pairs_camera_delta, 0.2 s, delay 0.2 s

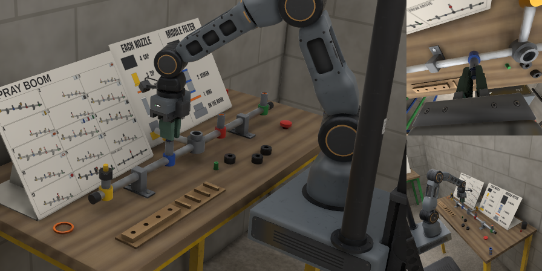R -83 -5 1680, -4 91 41, 59 -31 75, 11. Base. Camera 798, 5 -91 -41

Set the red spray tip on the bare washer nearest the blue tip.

grip=+11
